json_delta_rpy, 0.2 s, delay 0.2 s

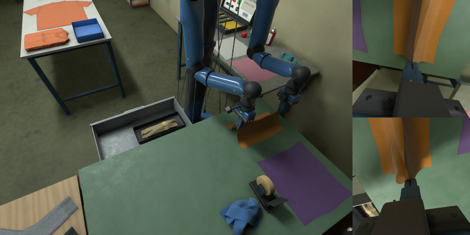R 459 -99 263, 9 -1 -100, 100 -2 9, 2. L 465 176 263, 9 -1 -100, -100 2 -9, 3. Base. Camera 813 -635 1007, -56 28 -78, 43 90 2

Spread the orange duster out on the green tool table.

{"right": {"position": {"x": -5.7, "y": -6.2, "z": 24.0}, "rotation": {"roll": -0.3, "pitch": -4.0, "yaw": -3.6}, "grip": 0.00}, "left": {"position": {"x": 11.6, "y": -8.1, "z": 23.7}, "rotation": {"roll": -0.2, "pitch": -3.9, "yaw": -3.4}, "grip": 0.06}}
